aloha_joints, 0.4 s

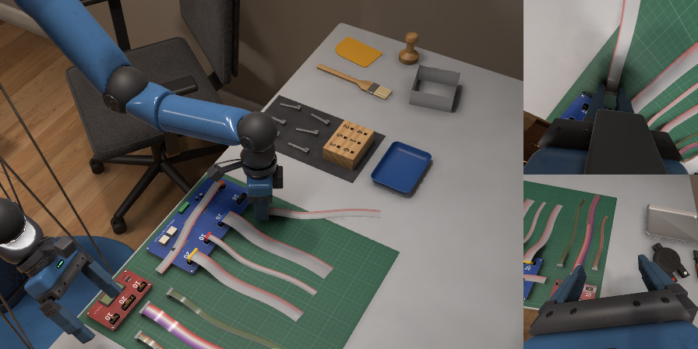R joints 1 -2 130 0 -83 163, 534 -222 938, 71 -1 -71, 19 -96 20, 94. L joints -4 34 68 0 -102 31, 633 177 823, 0 0 -100, 45 -89 0, 24. Torso joints 631. Camera 1088 -629 1946, -33 59 -74, 89 45 -4
[-0.069, 0.602, 1.179, 0.003, -1.778, 0.535, 0.26, 0.018, -0.040, 2.270, 0.006, -1.447, 2.845, 1.00, 0.631]

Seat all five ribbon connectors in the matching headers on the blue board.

[-0.068, 0.599, 1.254, 0.003, -1.851, 0.499, 0.00, 0.018, -0.041, 2.271, 0.006, -1.447, 2.845, 1.00, 0.631]
